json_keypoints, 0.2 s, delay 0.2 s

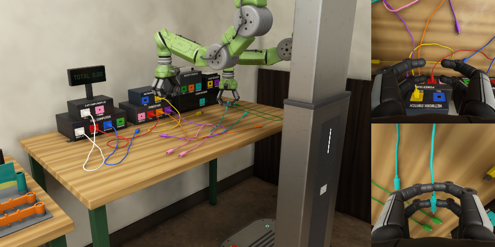R 419 -114 43, 0 0 -100, 82 58 0, 0, tips 17 -4 128, 18 5 129, -18 11 128, -18 -10 128. L 461 249 146, 0 0 -100, -1 100 0, 27, tips 18 21 131, 18 -21 131, -18 -21 131, -18 21 131. Base. Camera -666 1097 477, 72 -62 -31, -65 -76 -2
{"right": {"points": [419.4, -114.4, 162.7, 410.9, -120.1, 42.7, 427.3, -108.6, 42.7], "thumb": [17.0, -3.8, 128.4], "index": [18.4, 4.9, 128.9], "middle": [-18.4, 10.8, 128.0], "ring": [-18.4, -10.4, 127.6]}, "left": {"points": [460.2, 248.5, 265.9, 460.4, 272.0, 145.9, 460.8, 225.5, 145.9], "thumb": [18.0, 21.3, 130.7], "index": [18.4, -21.2, 130.6], "middle": [-18.4, -21.2, 130.6], "ring": [-18.4, 21.2, 131.0]}, "base": [0.0, 0.0, 0.000]}

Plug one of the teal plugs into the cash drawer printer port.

{"right": {"points": [471.5, -107.5, 165.9, 468.3, -116.7, 45.9, 474.6, -97.7, 45.9], "thumb": [17.9, 18.7, 107.4], "index": [18.4, -29.8, 91.9], "middle": [-18.4, -25.3, 94.3], "ring": [-18.4, 24.5, 95.8]}, "left": {"points": [460.8, 248.7, 265.7, 460.9, 272.1, 145.7, 461.3, 225.5, 145.6], "thumb": [18.1, 21.8, 130.5], "index": [18.4, -21.2, 130.5], "middle": [-18.4, -21.9, 130.9], "ring": [-18.4, 21.7, 130.9]}, "base": [0.1, 0.0, 0.000]}
